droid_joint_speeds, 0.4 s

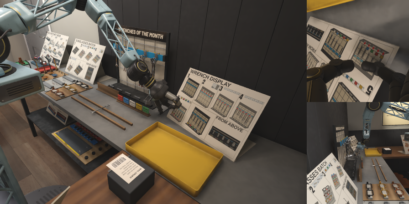R joints -8 69 -49 115 -8 -22 -66, 619 -487 940, 30 -68 -67, 42 72 -55, 14, tips 0 -20 157, 30 125 157, 0 17 160, -30 128 154. Torso joints 652. Camera -171 -827 1437, 75 46 -48, 53 -84 3

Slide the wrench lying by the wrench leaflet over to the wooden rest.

[0.00, -0.01, 0.01, 0.04, 0.03, -0.04, -0.04, 0.91, 0.000, 0.000, 0.000, 0.000, 0.000, 0.000, 0.000, 0.000, 0.000, 0.000, -0.009, 0.007, 0.001]
